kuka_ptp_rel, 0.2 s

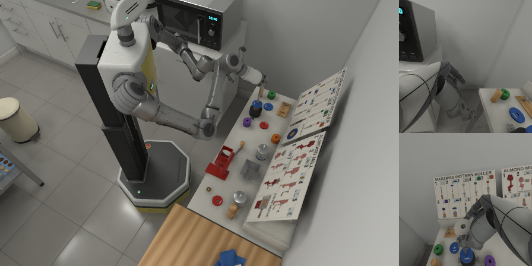R joints 48 3 -47 102 -7 -99 113, 669 100 1096, 43 51 -75, 77 -64 0, 28, tips 13 18 134, 17 76 135, 7 48 68, -11 46 60. L joints 15 45 -50 129 -16 -102 146, 547 284 951, 66 -17 -73, -26 -97 0, 47, tips 12 -8 134, 16 -95 135, 7 -47 81, -11 -43 71. Torso joints 798. Base. Camera 406 -941 2064, -3 58 -81, 100 5 -1

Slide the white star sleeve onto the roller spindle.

R: PTP_REL {A1 1.39, A2 0.84, A3 -2.11, A4 -2.43, A5 1.51, A6 1.88, A7 2.95}
R: GRIP(12.3)
R: SET_index({index_x -0.9, index_y -0.2, index_z 0.3})
L: PTP_REL {A1 -0.02, A2 -0.08, A3 -0.12, A4 -0.05, A5 -0.15, A6 -0.03, A7 0.03}
L: GRIP(47.0)
SET_torso({t1 0.9})
